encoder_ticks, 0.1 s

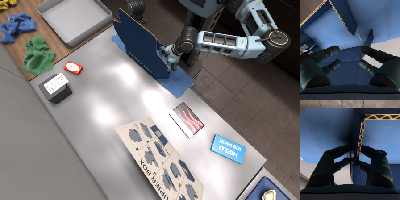R joints 119 27 -131 112 -85 54 165, 456 -99 851, 19 1 -98, -5 100 0, 0, tips 19 3 125, 19 16 128, -19 9 122, -19 -6 120. L joints 96 63 -94 118 -85 67 121, 461 163 926, 19 -33 -92, 41 88 -23, 42, tips 19 29 113, 19 -29 113, -19 -29 113, -19 29 113. Torso joints 629. Base. Camera 790 436 1577, -19 -24 -95, -74 67 -2
3405,2350,558,3324,1077,2657,3926,0,19,3,125,19,16,128,-19,9,122,-19,-6,120,3140,2766,977,3391,1082,2814,3429,42,19,29,113,19,-29,113,-19,-29,113,-19,29,113,629,0,0,2048

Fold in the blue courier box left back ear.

3404,2347,558,3323,1073,2657,3931,0,19,19,112,19,-1,122,-20,-1,117,-19,3,115,3119,2811,974,3369,1066,2776,3504,41,19,29,113,19,-29,113,-19,-29,113,-19,29,113,629,0,0,2048
